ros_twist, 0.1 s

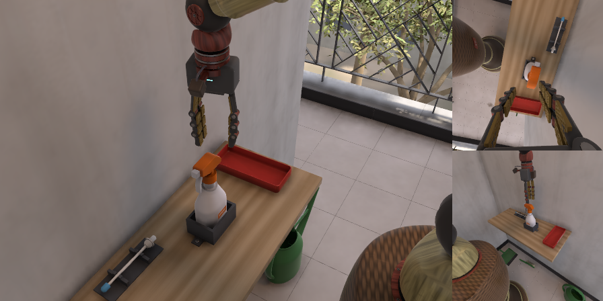R 492 -205 1141, 0 0 -100, 100 -8 0, 55. Base. Camera 316 489 1715, 17 -74 -65, -98 -20 -2

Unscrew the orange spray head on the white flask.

twist: {linear: {x: 0.027, y: 0.029, z: -0.004}, angular: {x: 0.00, y: -0.01, z: -0.61}}
gripper: {position: 0.055}
cmd_vel: {linear: {x: 0.000, y: 0.000}, angular: {z: 0.00}}
